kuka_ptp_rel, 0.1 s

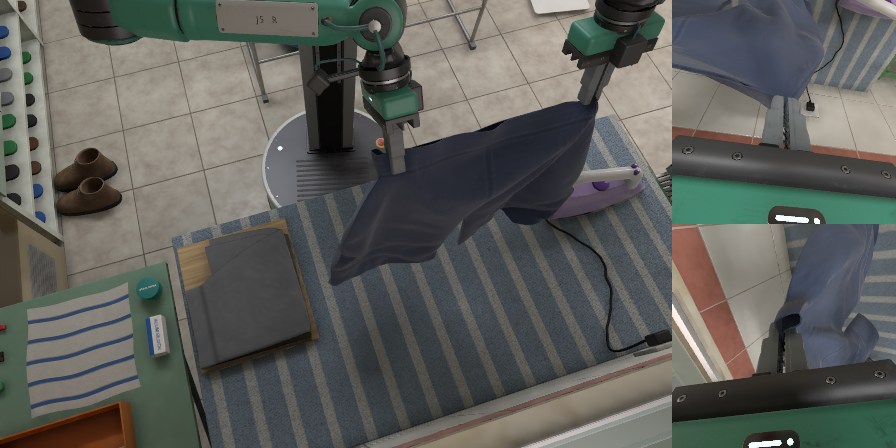R joints 118 12 -91 90 85 -79 -22, 629 78 1388, 55 14 -82, -80 -18 -57, 4. L joints -33 121 60 103 108 -94 52, 543 378 1414, 26 7 -96, -23 97 0, 3. Torso joints 782. Base. Camera 987 -28 2037, -38 2 -93, 6 100 -1

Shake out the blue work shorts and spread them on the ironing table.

R: GRIP(5.5)
L: GRIP(3.2)
